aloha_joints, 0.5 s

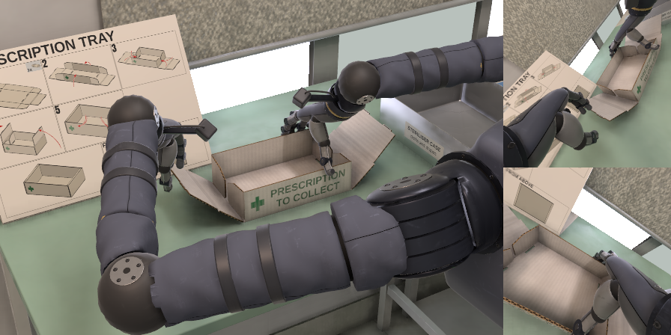R joints 81 21 -91 92 47 -73 86, 604 -9 50, 0 14 -99, 99 -10 -2, 96, tips 15 -37 106, 21 126 110, 4 128 110, -12 125 110, -29 120 90. L joints 59 62 -51 97 87 -57 -13, 588 283 128, 13 -10 -99, -76 63 -16, 42, tips 15 -18 124, 24 -75 126, 6 -75 125, -10 -40 66, -22 -39 60. Torso joints 676. Base. Camera -473 782 882, 72 -44 -54, -53 -84 -1
[1.035, 1.088, -0.899, 1.700, 1.514, -0.990, -0.225, 0.43, 0.015, -0.018, 0.124, 0.024, -0.075, 0.126, 0.006, -0.075, 0.125, -0.010, -0.040, 0.066, -0.022, -0.039, 0.060, 1.411, 0.371, -1.586, 1.602, 0.813, -1.267, 1.501, 1.00, 0.015, -0.037, 0.106, 0.021, 0.126, 0.110, 0.004, 0.128, 0.110, -0.012, 0.125, 0.110, -0.029, 0.120, 0.090, 0.676, 0.000, 0.000, 0.000]

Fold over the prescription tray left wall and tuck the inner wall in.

[0.921, 1.105, -0.855, 1.614, 1.675, -0.887, -0.487, 0.43, 0.015, -0.018, 0.124, 0.024, -0.074, 0.125, 0.006, -0.074, 0.125, -0.010, -0.040, 0.066, -0.021, -0.039, 0.060, 1.403, 0.367, -1.597, 1.601, 0.784, -1.261, 1.516, 1.00, 0.015, -0.033, 0.109, 0.022, 0.124, 0.110, 0.004, 0.128, 0.110, -0.012, 0.124, 0.110, -0.029, 0.120, 0.089, 0.676, 0.000, 0.000, 0.000]
